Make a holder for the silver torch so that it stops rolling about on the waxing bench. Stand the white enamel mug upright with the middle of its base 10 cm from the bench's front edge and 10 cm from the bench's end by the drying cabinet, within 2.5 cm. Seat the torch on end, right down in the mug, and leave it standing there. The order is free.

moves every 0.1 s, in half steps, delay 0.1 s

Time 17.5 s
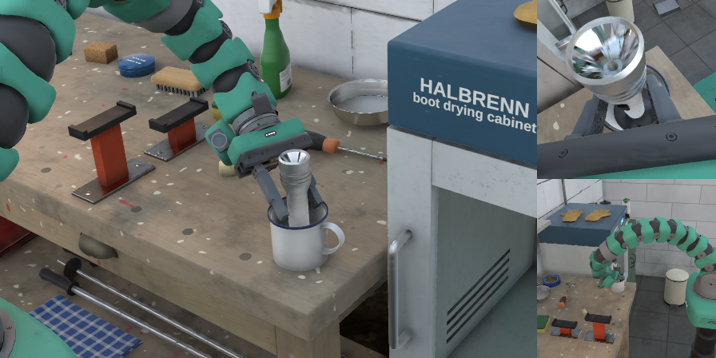C531 R497672519538562432413500451045e441586538

R488480519500500500515
R479462536
R470444554500500500536
R463432562
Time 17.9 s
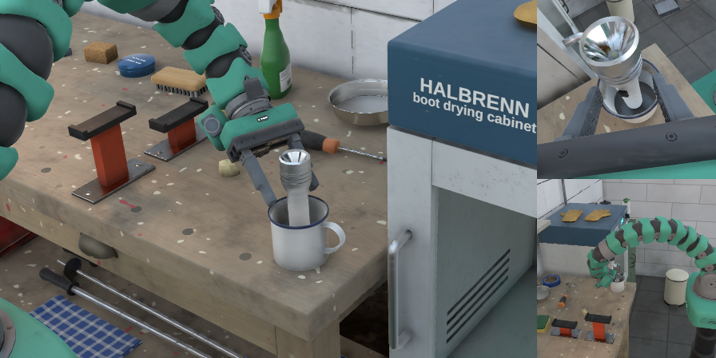C531 R491662529538562432413500451096e437582540

R465430563500500500520
R472442551
R479460532
R491478518
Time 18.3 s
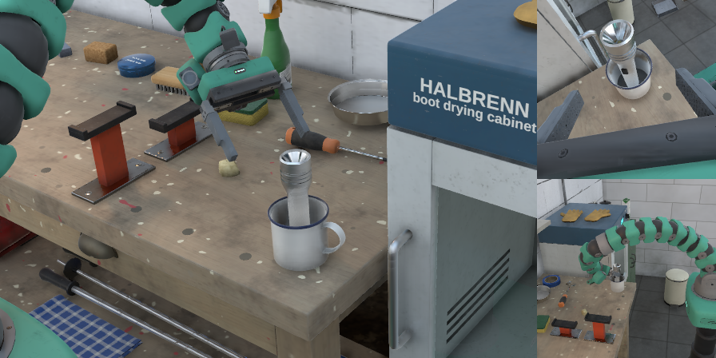C531 R486652539538563432413500451110e432577543

hold
hold
R499498497
hold
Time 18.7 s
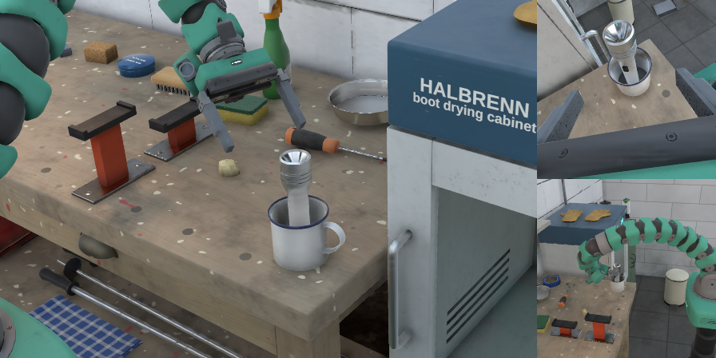C531 R486652539538562432413500451110e432577543

hold
hold
hold
hold
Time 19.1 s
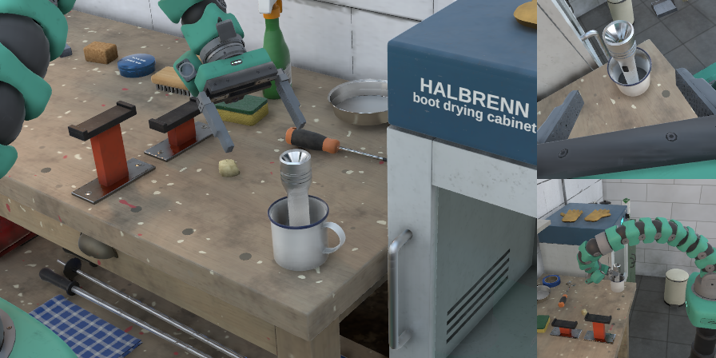C531 R486652539538562432413500451110e432577543

hold
hold
hold
hold
